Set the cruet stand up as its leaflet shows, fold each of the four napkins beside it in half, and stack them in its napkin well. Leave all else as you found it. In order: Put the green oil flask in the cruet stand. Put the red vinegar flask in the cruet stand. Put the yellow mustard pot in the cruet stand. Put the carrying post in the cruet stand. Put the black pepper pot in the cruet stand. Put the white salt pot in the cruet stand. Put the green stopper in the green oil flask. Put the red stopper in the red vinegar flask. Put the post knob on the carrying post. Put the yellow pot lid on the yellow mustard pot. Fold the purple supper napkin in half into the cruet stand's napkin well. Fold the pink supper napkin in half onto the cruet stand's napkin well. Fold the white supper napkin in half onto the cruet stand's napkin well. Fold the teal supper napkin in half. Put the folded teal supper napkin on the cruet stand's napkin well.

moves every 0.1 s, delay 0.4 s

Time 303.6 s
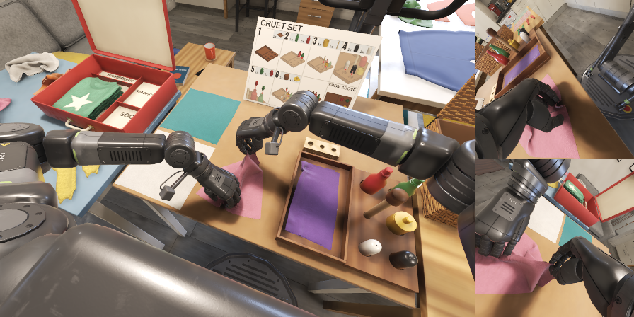C557 R508628343500600500411500545000t515544622i520557625m504554625r488550621l472553609e592570287 L486647311496600502407495537028t515474624i521431626m504432626r487433622l472430609e394577308 E520554

Lm500502500
R501498499 L500499500m500503500
R500497499 L500497500500500500500
R500495500 L500494499
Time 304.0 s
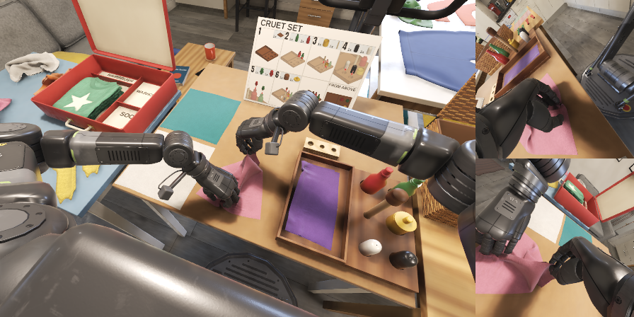C557 R508628343500600500411500545000t515544622i520557625m504554625r488550621l472553609e592570287 L485647311496600502407495537027t515474624i521434625m504431625r487433622l472430609e394577308 E520554

R500494500 L501491499499500499500m500499500
R500493500500499501500 L502490499t500506500i500494500m500493500r500494500l500494500
R499492500 L502489499500499499500t500511500i500488500m500487500r500488500l500489500
R499491500500499500500 L503488499500500499500t500512500i500488500m500487500r500488500l500488500
R499491500 L504489499
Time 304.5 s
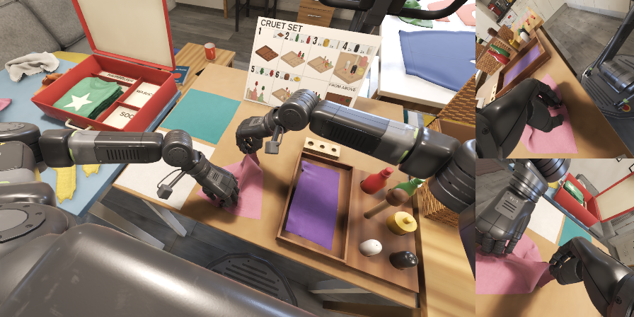C557 R508626343500600500411500545000t515544622i520557625m504554625r488550621l472553609e592569287 L485646311496600502407495537025t515474624i521433625m504434625r487433622l472430609e393577308 E520554

R499491500501499500500 L506489499499501499500
R500492500 L507490500
R500492500500499500500 L508491501500501499500
R500492500 L508492501500501499500
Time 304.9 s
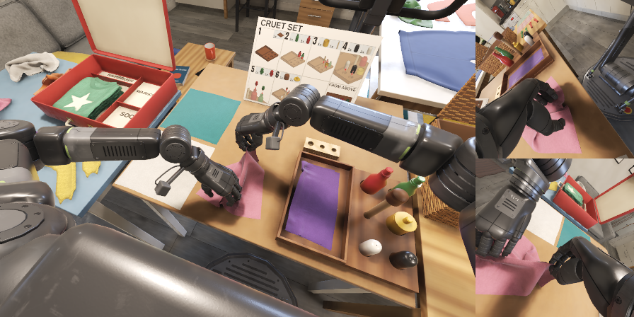C557 R507624343500600500410500544000t515544622i520557625m504554625r488550621l472553609e592568288 L486642311497600501407497537048t515484624i521422625m504421625r487421622l472419610e393575308 E520554

R499492500 L508492501500501499500
R499492500 L508492501
R500493500500499500500 L507493501500501500500
R500494500 L505495500
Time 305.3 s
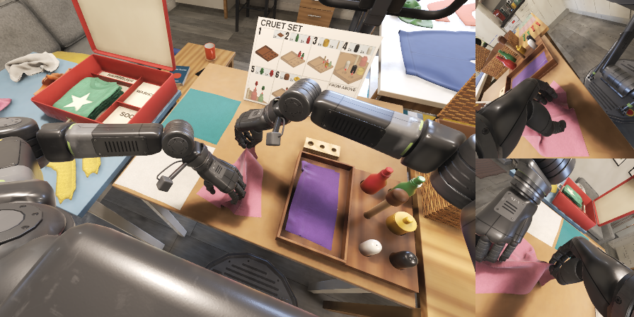C557 R507621344500600500410500543000t515544622i520557625m504554625r488550621l472553609e591567288 L489638312499600500408499538052t515487624i521420625m504419625r487420622l472417609e394575309 E520554

R500496499 L504497499500501500500
L502498499
hold
hold
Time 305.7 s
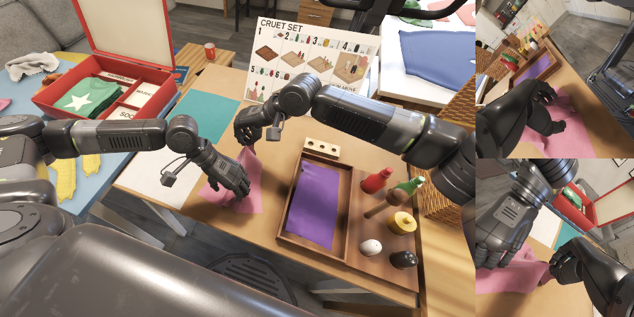C557 R507618344500600500409500542000t515544622i520557625m504554625r488550621l472553609e591566289 L492636313499600500408499539052t515487624i521420625m504419625r487420622l472417609e396576311 E520554

L501500498t500494500i500505500m500505500r500505500l500504500
L501502498500501500500
L502504496500502500500i500505500m500505500r500505500l500504500
L502505496500502500500t500496500i500504500m500505500r500504500l500504500
L502506497501502501500t500496500i500502500m500501500r500505500l500506500
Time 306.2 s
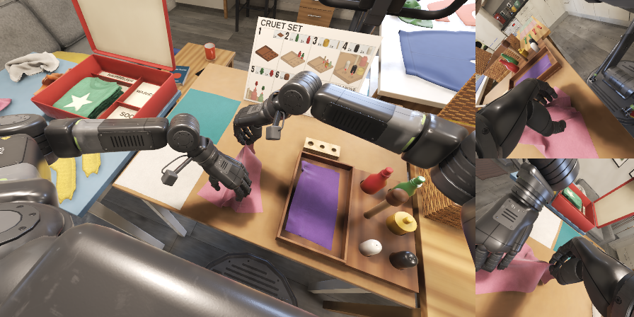C557 R506617344500600500409500542000t515544622i520557625m504554625r488550621l472553609e591565289 L492635313499600500408500540052t515487624i521420625m504419625r487420622l472417609e397576312 E520554

L501507498501502501500t500499500m500502500r500502500l500501500
L501508498t500497500i500502500m500501500r500504500l500504500
L501508498t501490498i500506499m500504499r500504500l500505500
L500508498t500497500i500501500m500501500r500502500l500503500
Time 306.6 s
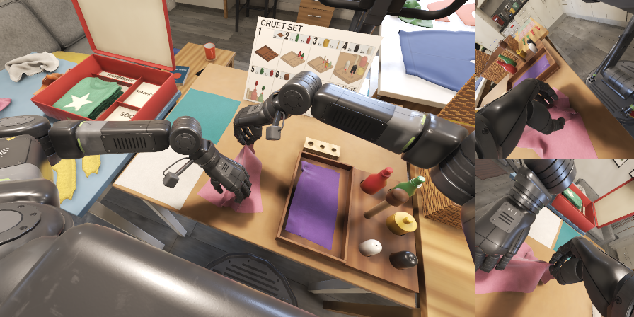C557 R506618344500600500409500542000t515544622i520557625m504554625r488550621l472553609e591565289 L493637312499600500409500542039t515480624i521426625m504426625r487426622l472423609e398577312 E520554

L500508499500501500500t500502500r500497500l501498500
L500508499
L501508499
L501507498
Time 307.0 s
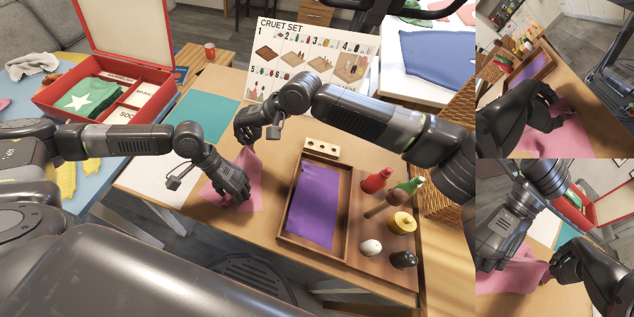C557 R506618344500600500409500542000t515544622i520557625m504554625r488550621l472553609e591565289 L493641311499600500410499543030t515474624i521430625m504428625r487431622l472428609e399579312 E520554

L501507499
L500505499
L500503499
L501501499
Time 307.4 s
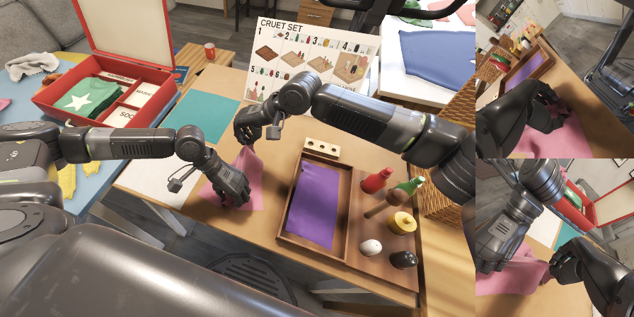C557 R506618344500600500409500542000t515544622i520557625m504554625r488550621l472553609e591565289 L493645311499600500410499544035t515478624i521428625m504428625r487427622l473426609e399580312 E520554

L501500499
hold
hold
L501499499t500497500i500501500r500505500l500504500
